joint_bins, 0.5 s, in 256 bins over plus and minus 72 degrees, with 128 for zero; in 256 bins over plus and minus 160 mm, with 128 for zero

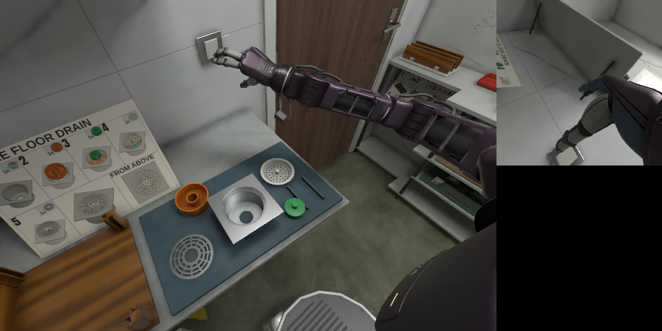R joints 54 42 -49 104 -7 -19 43, 641 -90 1230, 91 21 -35, 21 51 84, 81, tips 13 -11 103, 20 89 104, 5 90 105, -8 34 56, -18 33 50. Torso joints 761. Base. Camera 182 183 1512, 54 -34 -77, -61 -78 -9

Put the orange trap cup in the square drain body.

150 96 93 115 171 85 140 255 128 128 128 128 128 128 128 128 128 128 128 128 128 128 128 128 128 128 128
